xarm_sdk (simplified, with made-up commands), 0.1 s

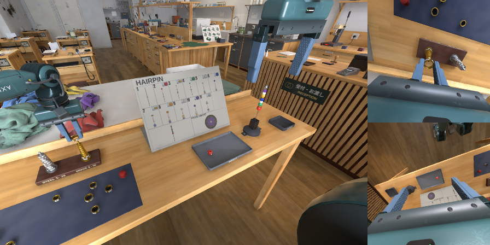R 348 -332 371, 0 0 -100, 0 100 0, 110. L 618 174 131, 1 0 -100, -15 99 0, 24. Base. Camera 111 -32 476, 76 -29 -59, -36 -93 0
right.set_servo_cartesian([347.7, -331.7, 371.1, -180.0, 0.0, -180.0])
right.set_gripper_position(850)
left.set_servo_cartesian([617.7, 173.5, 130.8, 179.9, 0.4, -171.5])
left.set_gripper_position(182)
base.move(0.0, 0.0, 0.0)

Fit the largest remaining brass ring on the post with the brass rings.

right.set_servo_cartesian([347.6, -331.8, 371.1, -180.0, 0.0, -180.0])
left.set_servo_cartesian([617.6, 173.8, 126.2, 179.9, 0.5, -171.5])
left.set_gripper_position(115)
base.move(-0.1, 0.2, 0.0)
